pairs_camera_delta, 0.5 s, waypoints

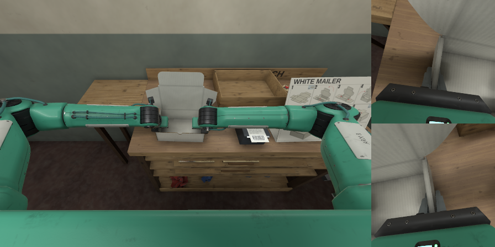R 87 20 725, 2 20 98, 100 4 -3, 14. L -133 11 730, 2 18 98, 100 2 -2, 9. Base. Head 0 50. Camera 591, 0 -64 -77

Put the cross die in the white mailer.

R: position x=+23 y=-45 z=-77 rotation rx=+1.6 ry=+2.4 rz=+2.8 grip=+53 | L: position x=-29 y=-42 z=-80 rotation rx=-1.6 ry=-0.7 rz=-0.3 grip=+27 | head pan=-0.1 tilt=+0.0
